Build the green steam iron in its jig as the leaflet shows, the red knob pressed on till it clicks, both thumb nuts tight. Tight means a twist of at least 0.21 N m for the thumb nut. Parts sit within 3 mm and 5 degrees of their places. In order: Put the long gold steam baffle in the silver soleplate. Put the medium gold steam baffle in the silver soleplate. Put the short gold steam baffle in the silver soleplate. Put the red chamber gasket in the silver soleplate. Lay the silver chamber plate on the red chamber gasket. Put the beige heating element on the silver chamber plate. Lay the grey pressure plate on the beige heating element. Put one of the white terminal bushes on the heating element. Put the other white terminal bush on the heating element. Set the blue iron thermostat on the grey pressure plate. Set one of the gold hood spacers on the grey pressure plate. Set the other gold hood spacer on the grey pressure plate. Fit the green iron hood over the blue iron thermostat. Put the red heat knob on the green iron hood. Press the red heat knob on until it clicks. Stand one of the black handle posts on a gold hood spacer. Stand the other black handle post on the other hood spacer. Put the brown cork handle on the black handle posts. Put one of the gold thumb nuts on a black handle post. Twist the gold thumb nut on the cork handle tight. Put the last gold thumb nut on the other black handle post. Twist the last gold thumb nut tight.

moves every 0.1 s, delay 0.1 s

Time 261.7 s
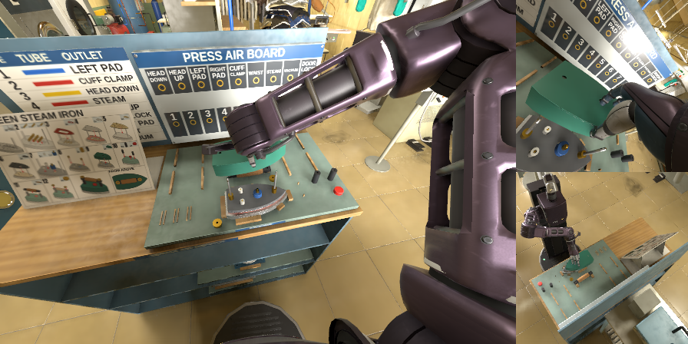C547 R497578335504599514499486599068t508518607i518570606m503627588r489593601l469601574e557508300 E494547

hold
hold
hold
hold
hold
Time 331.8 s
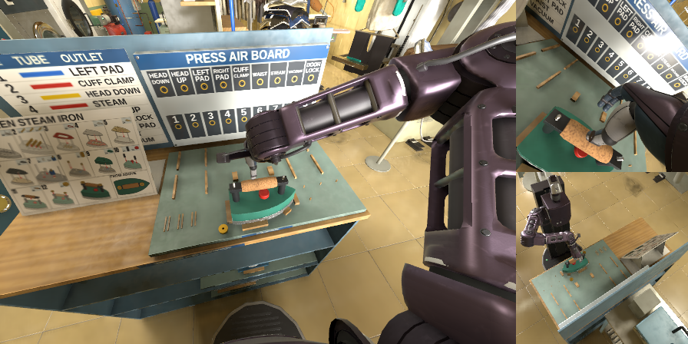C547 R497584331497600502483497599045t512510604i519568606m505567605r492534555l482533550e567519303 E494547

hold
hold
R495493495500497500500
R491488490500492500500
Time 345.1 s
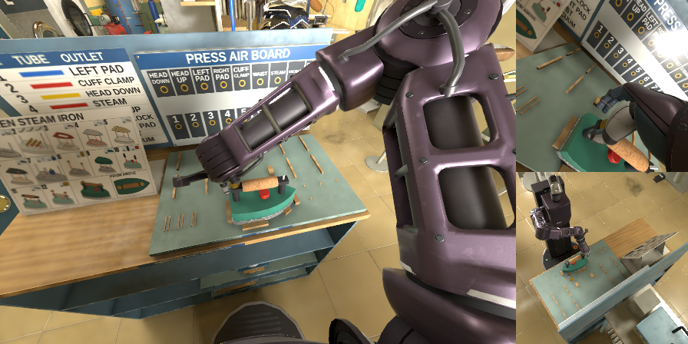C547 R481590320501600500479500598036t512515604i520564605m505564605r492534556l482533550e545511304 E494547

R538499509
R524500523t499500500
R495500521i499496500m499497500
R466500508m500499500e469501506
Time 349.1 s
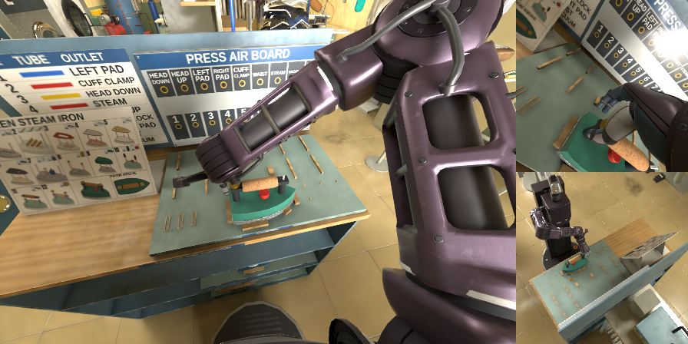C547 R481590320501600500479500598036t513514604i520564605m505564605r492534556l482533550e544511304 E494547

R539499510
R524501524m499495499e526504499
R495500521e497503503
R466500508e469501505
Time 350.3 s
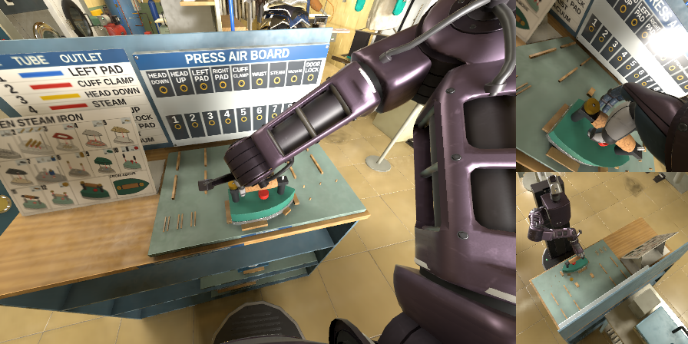C547 R490590321500600500479500598037t513515604i520564605m505565605r492534556l482533550e553511302 E494547

Ri500499500
R498500501m500497500
R497500512
R492500522m500497500e496503503
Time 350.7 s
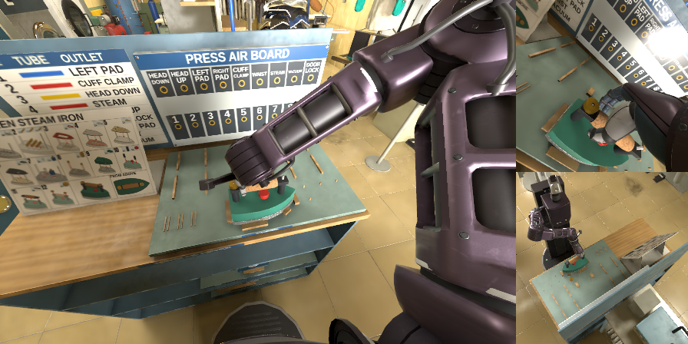C547 R490590323500600500479500598035t513515604i520564605m505563605r492534556l482533550e554512303 E494547

R475500515m500499500e478502505
R461500499m500501500e465504507
R467500481e471503505
R488499473t506505500e489499500
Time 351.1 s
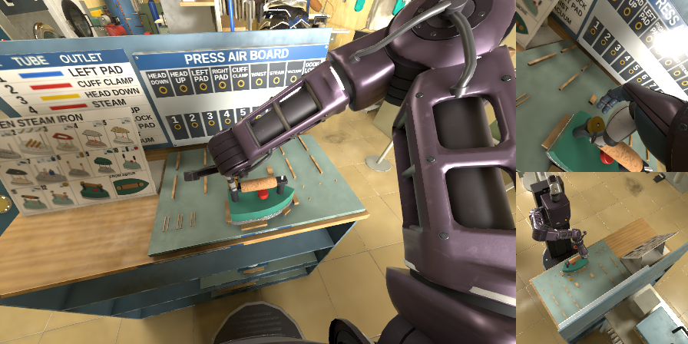C547 R480590324501600500479500598038t511513604i520564605m505563605r492534556l482533550e544513305 E494547

R519500483t502503500e518497497
R539499499t500501500
R533500518e537509500
R512500525m499495499
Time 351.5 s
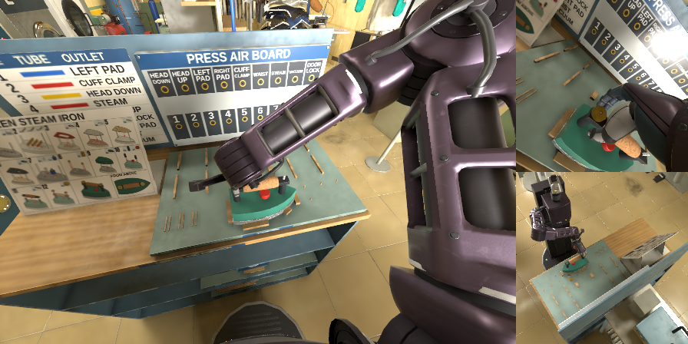C547 R489590322500600500479500598037t513515604i520565606m505565605r492534556l482533550e554514304 E494547

R480500516m500499500
R459500498
R465500480
R487500473t507505501
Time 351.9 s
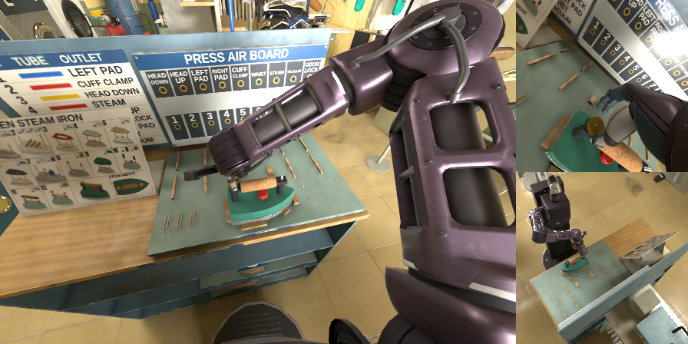C547 R479590324501600500479501598038t510513604i520564605m505564605r492534556l482533550e545515306 E494547

R520500483t503503500
R540499499t501501500e539497494
R533500517e536501496
R512500525m499495499e514504500
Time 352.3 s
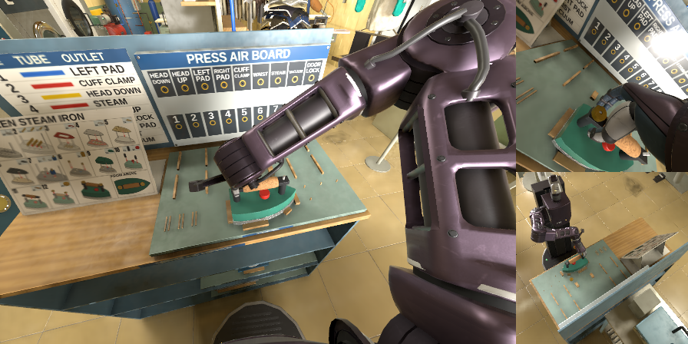C547 R489590322500600500479500598037t513515605i520565606m505565606r492534556l482533550e554515304 E494547

R480500516m500499500e483503505
R459500499e462500505
R466500480e466497502
R487499473e486495498
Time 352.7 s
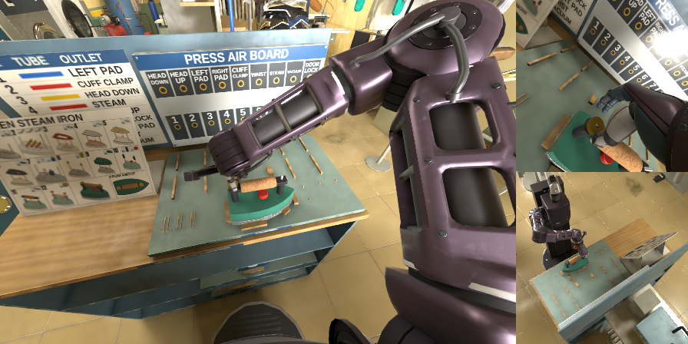C547 R480590324501600500479500598038t511512605i520564605m505564606r492534556l482533550e545515306 E494547

R520499483e518495496
R540500499e539499495
R533500517e535503497
R512501525m499495499e514505500
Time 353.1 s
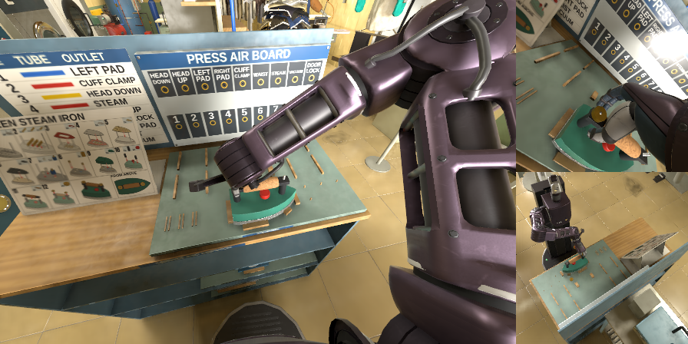C547 R489590322500600500479500598037t513515605i520565606m506565606r492534556l482533550e554514304 E494547

R479500516
R459500499
R466499480
R487499472
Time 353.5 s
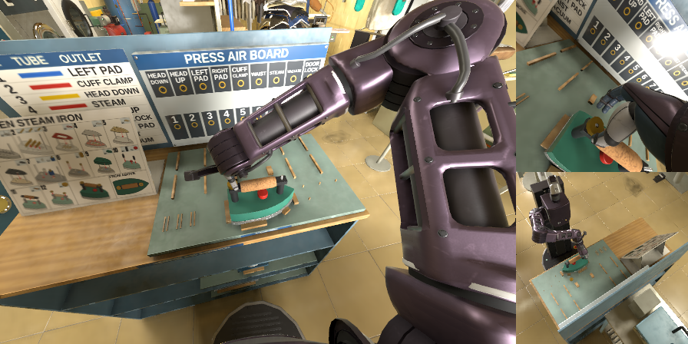C547 R480590324501600500479500598038t509512604i520564605m505563605r492534556l482533550e545515306 E494547

R519500482t504503500
R539499500t501501500
R533500518m500499500e534502496
R511500525m499496499e513503500
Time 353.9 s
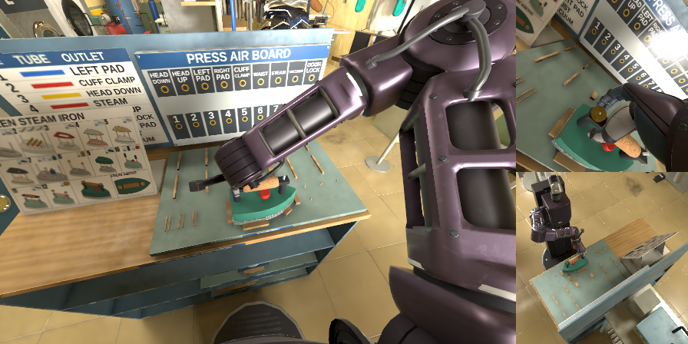C547 R489590322500600500479500598037t513515605i520565606m506564606r492534556l482533550e554515304 E494547

R479500515m500499500e482501505
R460500500e464500506
R475500490
R501499488501496501500t507506500
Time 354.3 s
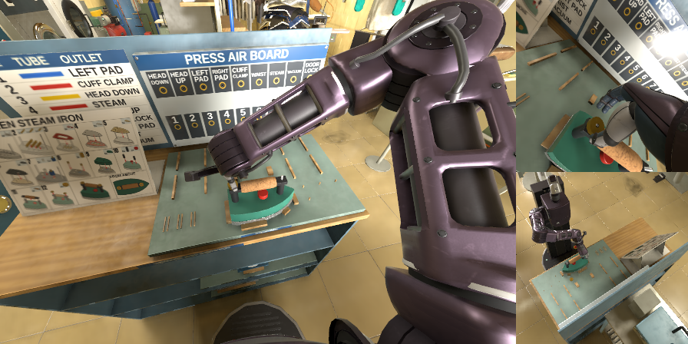C547 R481590325501600500479500598039t511512605i520564605m506563606r492534556l482533550e546515306 E494547

R514500492500478501500t503504500
R511500496499459500500t501501500
R504500499500448500500e540507494
R500500499500447500500t499500500
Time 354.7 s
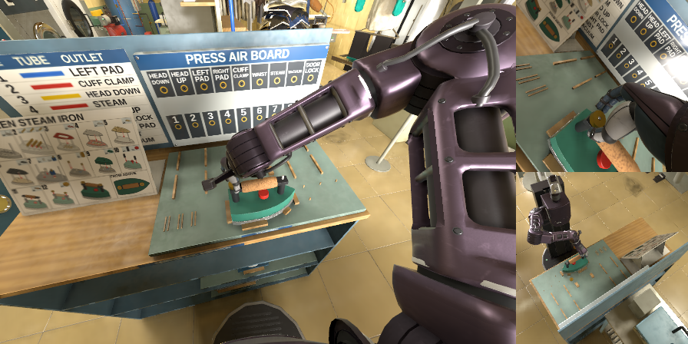C547 R484591323501600499439501579035t513515604i520564605m506563606r492534556l482533550e559517304 E494547

R497499499500462501500
R497498500500481501500
hold
hold
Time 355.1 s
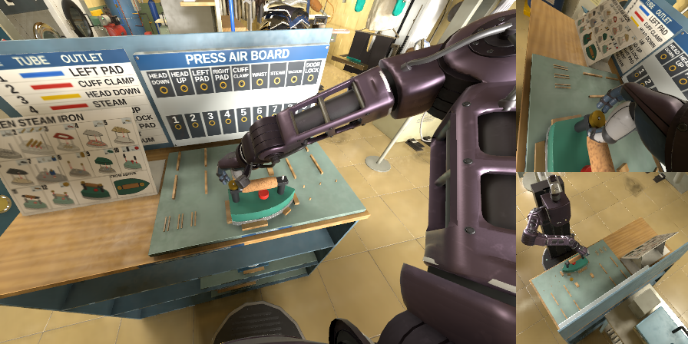C547 R484590323500600500416500554035t512515604i520564605m506563606r492534556l482533550e564517303 E494547

hold
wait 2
R499501499t500509500i500490500m500494500
R500501499t500510500
Rt500505500i500494500m500494500
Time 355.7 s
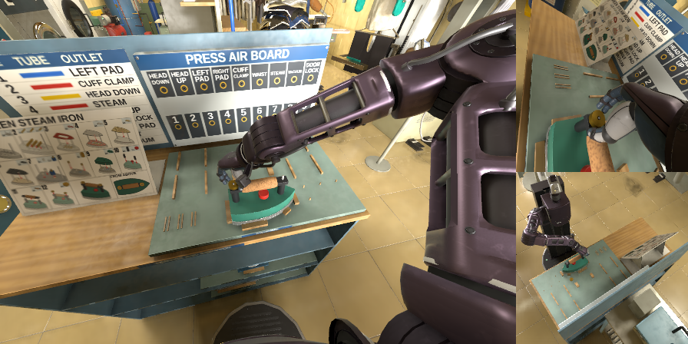C547 R484591323500600499416500554027t512519605i520558606m506560606r492534556l482533550e564517303 E494547

R499500499501503500500t500498500m500494500
R499500499500515499500t501511497i499492498m499495498r500500499l500500499
R499500499500528500500t502524492i498487496m499491496r500500497l500500498
R499500499500536500500t503530488i498484494m499488494
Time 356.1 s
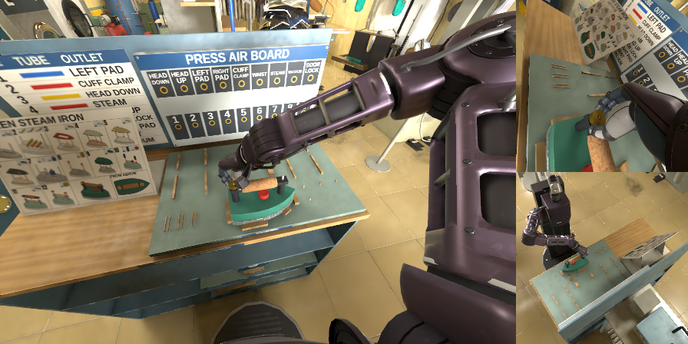C547 R485591323501600499423501564021t512522604i520555606m505556605r492534555l482533550e563517304 E494547

R499499499501538500500t504523492i498488496m500490496l501500498e475495504
R499500500501539500500t506521493i497489496r500500498l501500498
R499499500501539500500t508520493r500500498
R499499499500539500500t509522492i497489496m499489495r500500498l500500498e460486497
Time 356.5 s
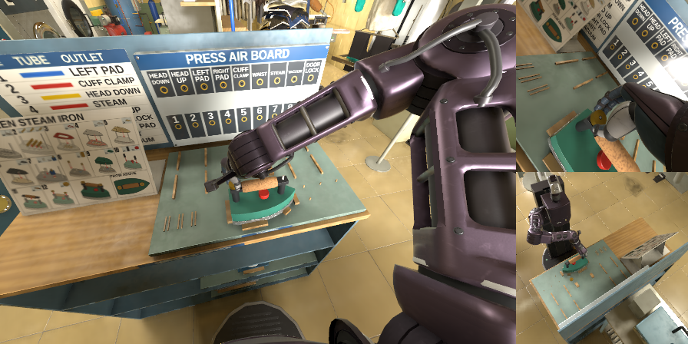C547 R485591323500600500464500593019t508524604i521554605m505556605r492534552l483533547e552516306 E494547

R499499499500539500500t509524491i497488496r500500498l500500498e457481492
R500499499500539500500t510525490i497487495m500488494r500500498e454479488
R500499499500540499500m500488495r500500498l500501498e455482487
R500499499500539499500t510524491r500501498e455484484
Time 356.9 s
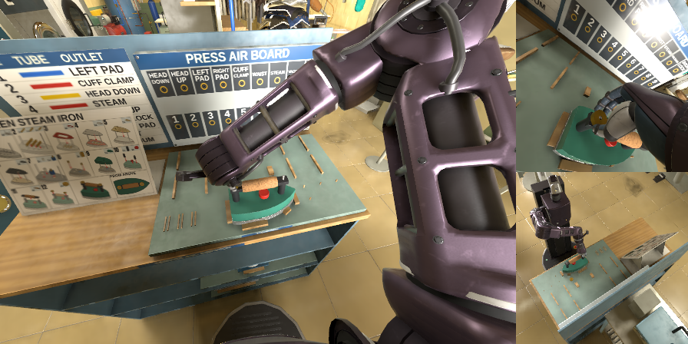C547 R485591323500600500516500599018t508524604i521554605m505556605r492534550l482533545e535508302 E494547

R499499499500536500500t511524491
R500499498501525500500
Rt512522492i497488496m500488495r500501499l500501499
Rt512521492m500490496
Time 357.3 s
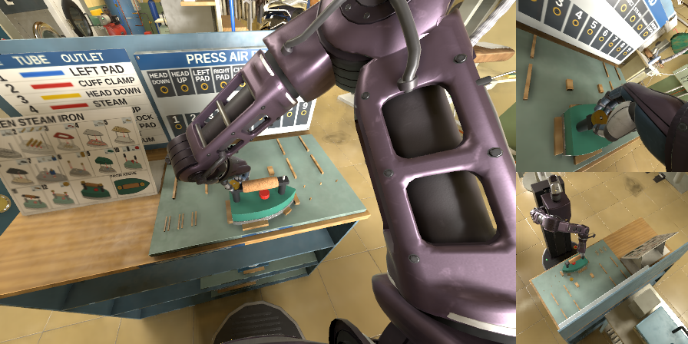C547 R485591323500600500554500584018t509524604i521553605m505556605r492535548l482534543e526507299 E494547

hold
Rr499501499
Rt506511497i498494498m500495498r500501500
R500500499t499500500i500499500m500499500r500499500
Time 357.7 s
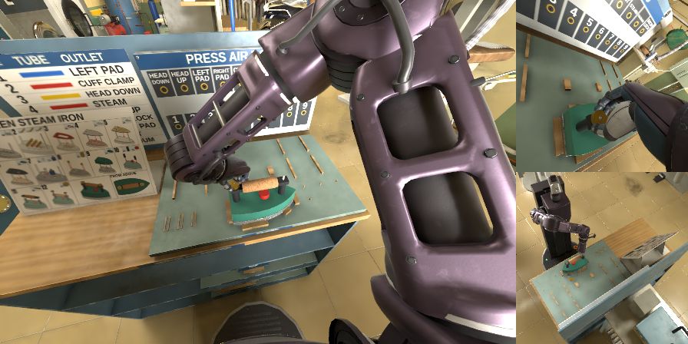C547 R485591323500600501554499584018t510524604i521554605m505557605r491536547l482535543e526507299 E494547

Rt499498500i500502500m500502500r500499500
Rt500496500i500504500m500504500
Rt502493500i500508500m500508500r500500502l500500501
Rt503494500i499508500m500508500r500499503l500499503
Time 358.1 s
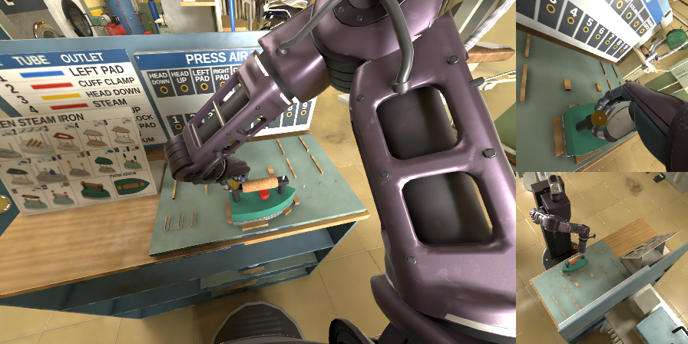C547 R485591323500600500554499584025t509520604i521558605m505559605r492535547l482535543e526507299 E494547

R500499499i499504500m500508501r500499506l501498504
Rm500507501l500499504
Ri499499500
R501500499500497500500t501500501m499505501r500500502l500500502
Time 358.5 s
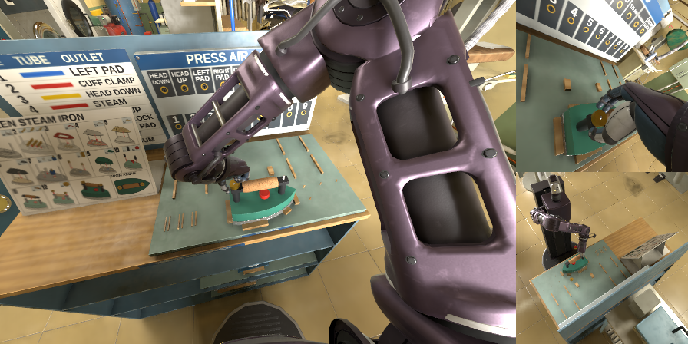C547 R484591323500600500554499584036t512516604i521563605m506565605r492534553l482533547e526507299 E494547

R500499499500483500500m500498500r500500502e512495499
R500497499500467500500m500495500l500500501
R500498499499456500500m500495500l500500501
R501501499499456500500m500497500e546512513
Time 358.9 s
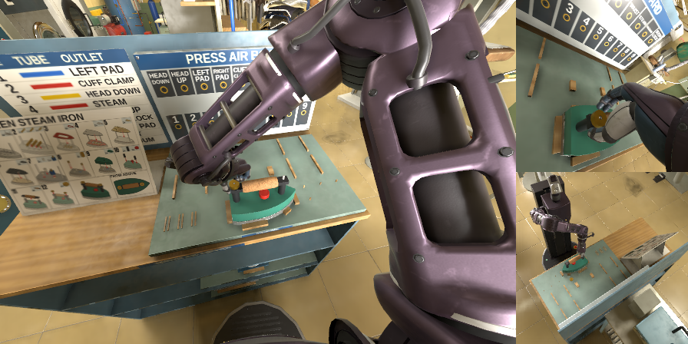C547 R485590323501600500528500596035t512516605i520562605m505565605r492534555l482533549e534505299 E494547

R500502499500470500500e536516514
R500501500l501500501
hold
hold
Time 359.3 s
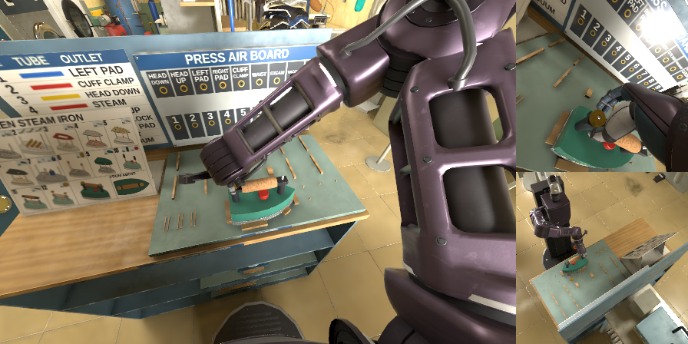C547 R485591323500600500494500600034t512516605i520562605m505563605r492534555l482533550e542510303 E494547

hold
Rt500506500i500495500m500495500
hold
Rt500506500i500495500m500495500
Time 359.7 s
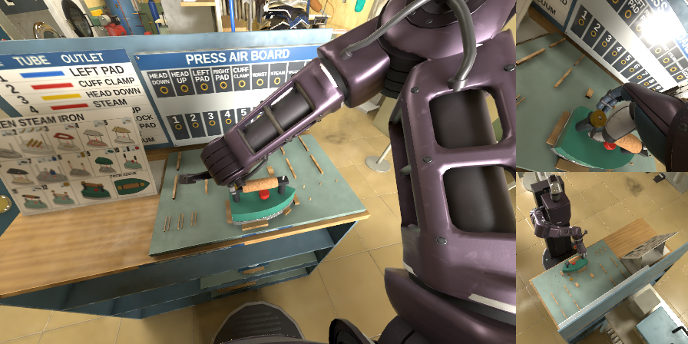C547 R485591323500600500495500600029t512518605i520560605m505560605r492534555l482533550e543510303 E494547

Rt500506500i500495500m500495500
Rt500504499i500499500m500499500
Rt502515495i499494498m500494497r500500499l500500499
Rt503526490i498488496m499488495r500500497l500500498
Rt504530487i498485495m499486494
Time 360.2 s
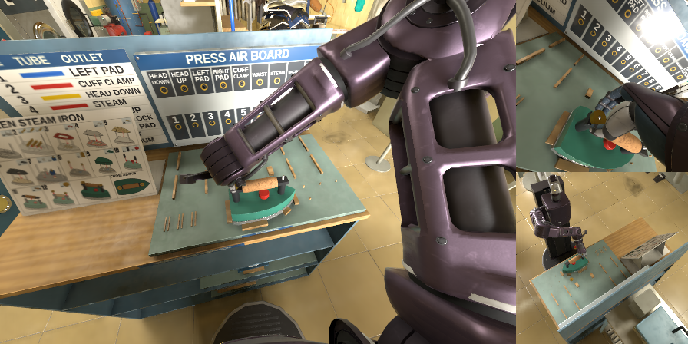C547 R485591323500600500495500600020t512523604i520556605m505556605r492534555l482533550e543510303 E494547

Rt504531487i498484495m499485494l500500498
Rr500500498l501500498
R499499500500506500500t505531486i498484494r500500498
R499499499500517500500t505530487i498485495m501487494r500500498l500500498
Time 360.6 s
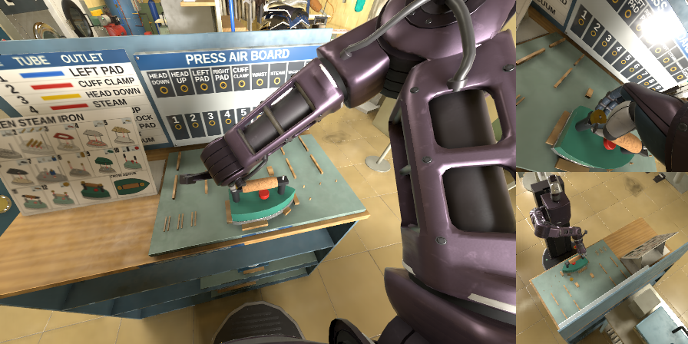C547 R485591323500600500497500600019t511524604i520555605m504555605r492534551l483533547e542510303 E494547

R499500499500527500500t505527489i498486495m501488495r500500498l500500498
R499500499500531500500t506525490i498488496m500488495r500500498e469493493
R499500499500531500500t509523491i498489496m499488495r500501498l500500498e465487486
R500499499500531500500t511522492i498491497m499488495
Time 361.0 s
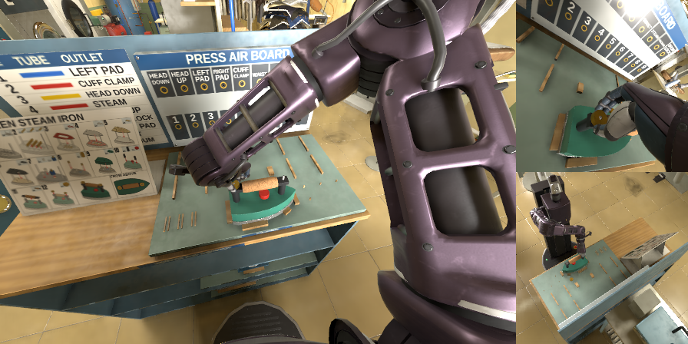C547 R484591323500600500534500594018t508524604i520553605m506557605r492534549l482533544e532507300 E494547

R501499498500525500500t509521493l500501499
R502499498500514500500t509522492m499485495r499501499
Rt510524491i499491497m498484494
Rl500501499
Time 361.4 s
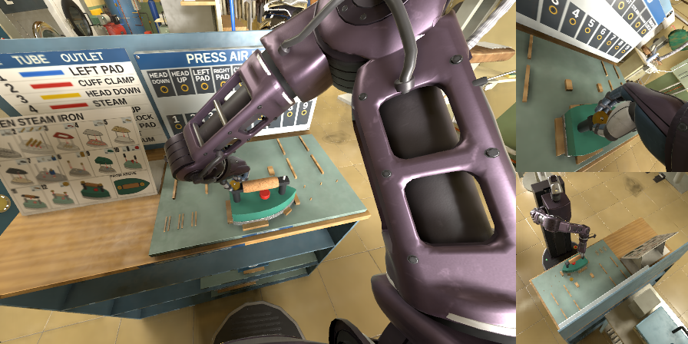C547 R484591323500600500554500584018t509525604i520552604m506558605r491535548l482534543e527507299 E494547

Rr500501499
Rt508518494i498494498m499488495
R502500498t503506499i499498500m500496499
Rt500499500i500501500m500501500r500499501l500499501
Rt500497500i500503500m500503500
Rt500495500i500505500m500505500
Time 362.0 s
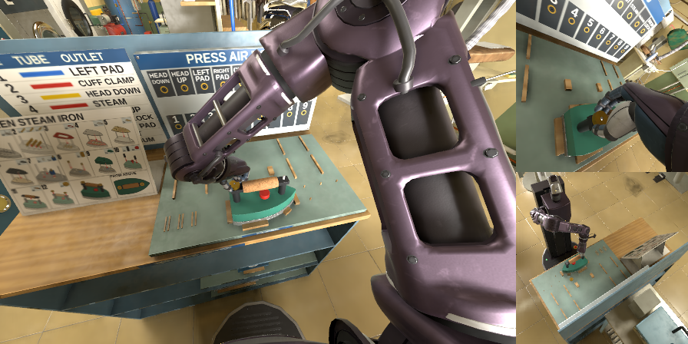C547 R484591323500600500554500584022t508522604i521554605m505560606r492535548l481534543e526507299 E494547

Rt502492500i500508500m500506500r500500503l501499503
Rt503494500i499509500m500504500r500499503
Rt503497500i499505500m500504500
Ri499501500m499503500r500498503l500499502
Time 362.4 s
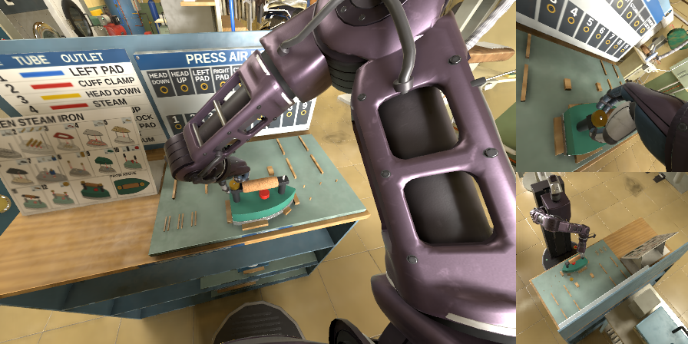C547 R484591323500600500554500584035t511516604i520564605m506563605r492534551l482533546e526507299 E494547

Rt501500500m499503500l500499502
R501494499t501497500i500502500m499507500r500500502
R501483499r500500501l501500501e502487490
R504476502500502500500m500503500r500500501l501500501e503480484
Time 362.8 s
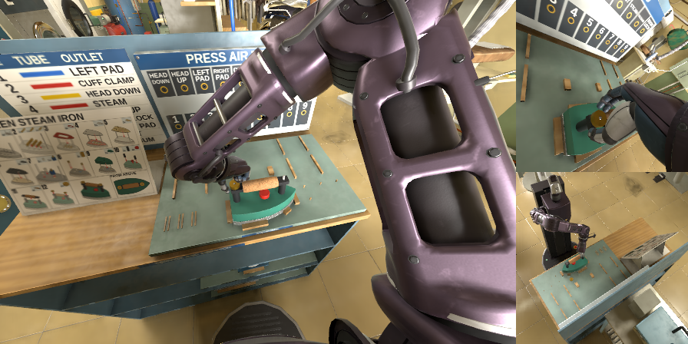C547 R485588323500600500554500584040t512514604i520565605m505569605r492533553l482532548e527505298 E494547

R509475507500505500500m500497500r500500501l500500501e504478482
R519484516500509500500e509486489
R531496526500513500500r500501501
R539506533500517499500l500501501
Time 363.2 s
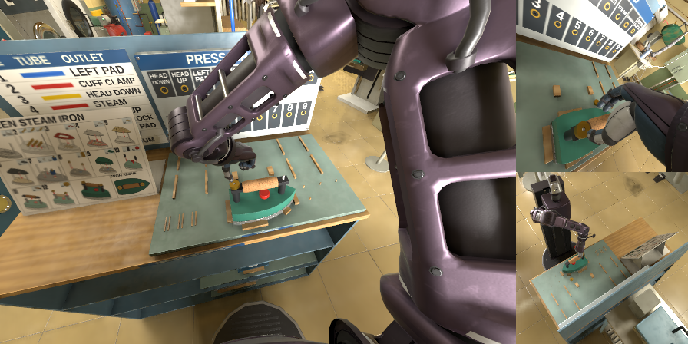C547 R492582329500600500563500578040t512513604i520565605m505566605r492533555l482532549e531500294 E494547

R543510535500518499500r500501501
R541511534500519500500
R539512531501519500500
R534516527501518500500
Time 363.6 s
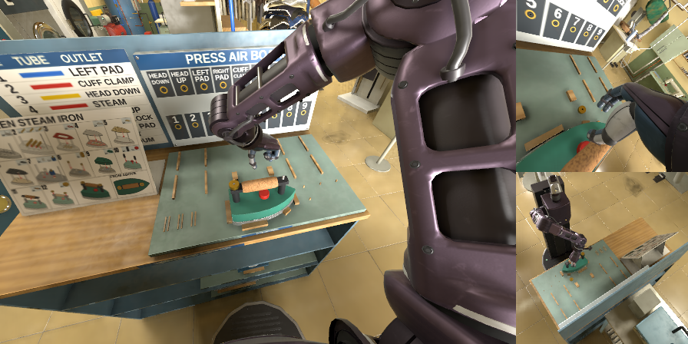C547 R508586342500600499580501559040t512513604i520565605m505566605r492534555l482533550e538505300 E494547

R529521523501516499500
R523530518500511499500
R517540514500506499500
R511547509e505535519
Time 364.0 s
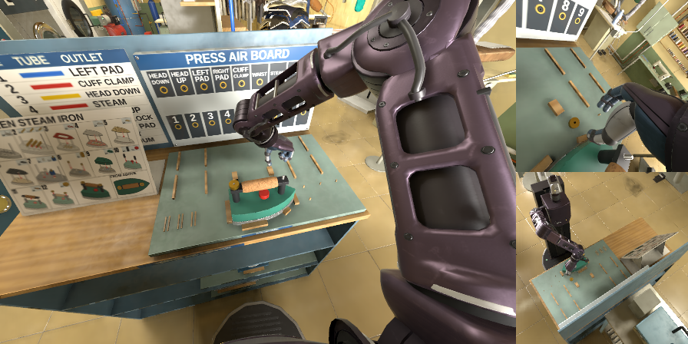C547 R518598350500600499589500546040t512513604i520565605m505566605r492534556l482533550e540514306 E494547

R505549504501500500500e505538519
R502543501
R499531499
R498517498
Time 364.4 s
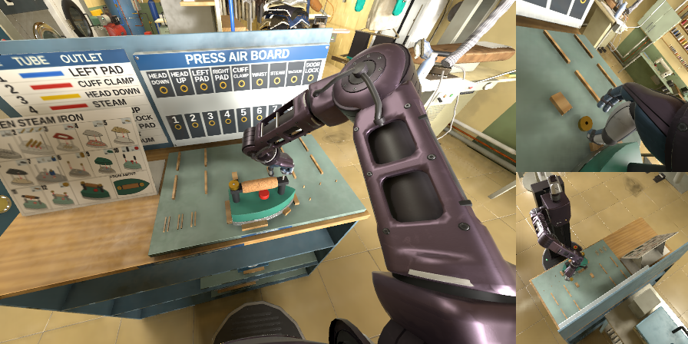C547 R520615351500600499589500545040t512513604i520565605m505566605r492534556l482533550e541527311 E494547

hold
hold
R500500499
hold
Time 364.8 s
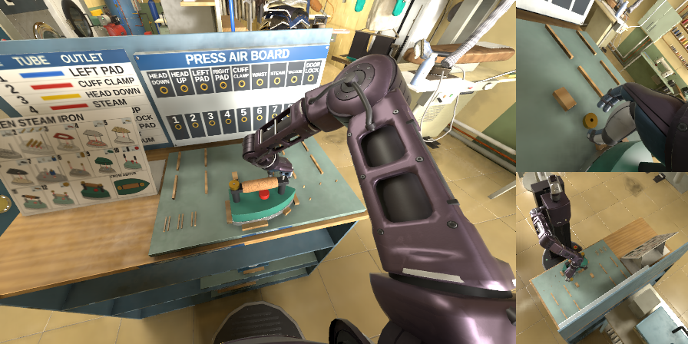C547 R520617351500600500589500546040t512513604i520565605m505566605r492534556l482533550e541528312 E494547

hold
hold
R499505499e504508502
R500511500e506514504
R500514500e505517505
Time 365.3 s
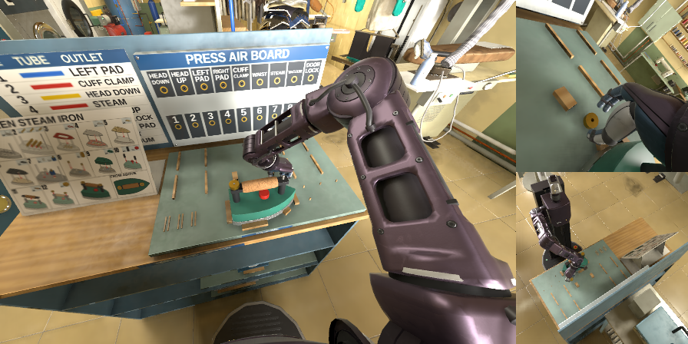C547 R520618352500600500589500546040t512513604i520565605m505566605r492534556l482533550e542531313 E494547

R500513500e501513504
R499508498
hold
hold
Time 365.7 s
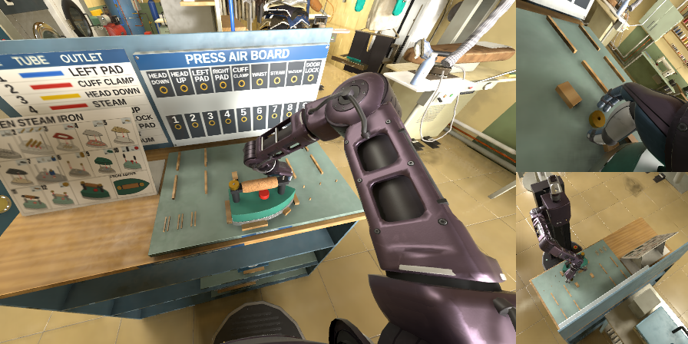C547 R520622352500600500589500546040t512513604i520565605m505566605r492534556l482533550e542534314 E494547

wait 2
Rt500505500i500496500m500496500
hold
Ri500496500m500496500
Rt500504500i500496500m500496500
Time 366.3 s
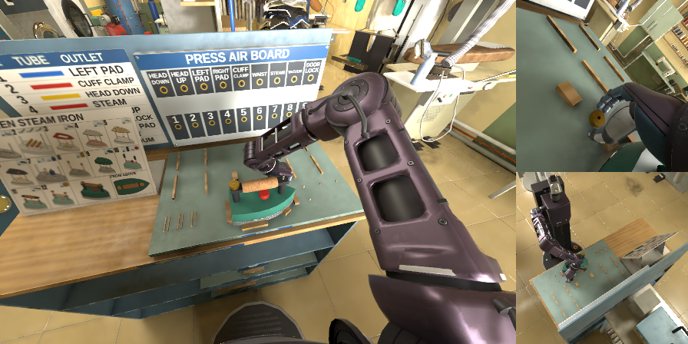C547 R520622352500600500589500546033t512517604i520562605m505563605r492534556l482533550e542534314 E494547

Rm500496500
Rt500503500i500496500m500496500
Rt500503500m500496500
Rt500503500i500497500m500496500
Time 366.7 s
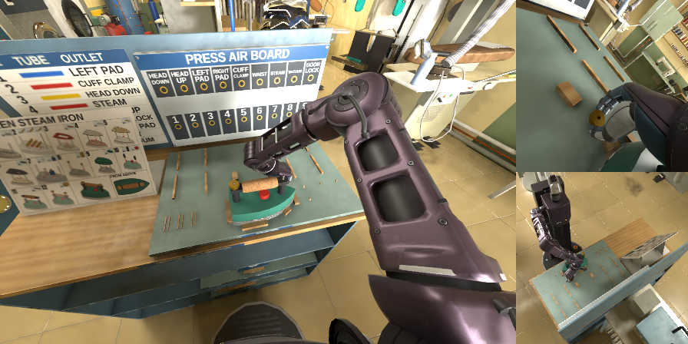C547 R520622352500600500589500546025t513520604i520557605m505558605r492534556l482533550e542534314 E494547

Rt500499500i500497500m500496500
Ri500501500m500496500
Rt500505499i500499500m500499499
Rt501515497i499495499m500496498r500500498l500500498
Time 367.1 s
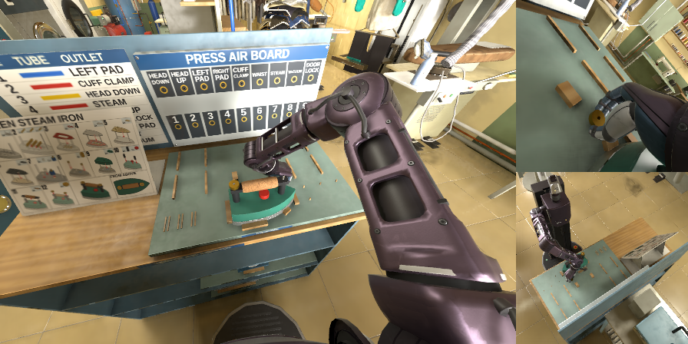C547 R520622352500600500589500546024t512519604i520556605m505554605r492534556l482533550e542534314 E494547

Rt502518496i499493499m500495498l501500498
Rt501512497i499494498m500495498r500500497
R499497499t501513497i499492498m500494498l501500498
R499493499r500500498
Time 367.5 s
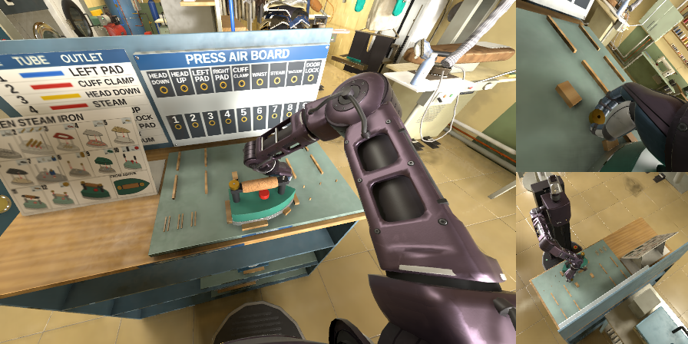C547 R520622352500600500589500546020t513523604i520556605m505555605r492534553l483533548e542534314 E494547

R499484499t501513496r500500498l500500498
R499473499i499493498r500500498l500500498
R499460499
R499448499r500500498l500501498e507466487
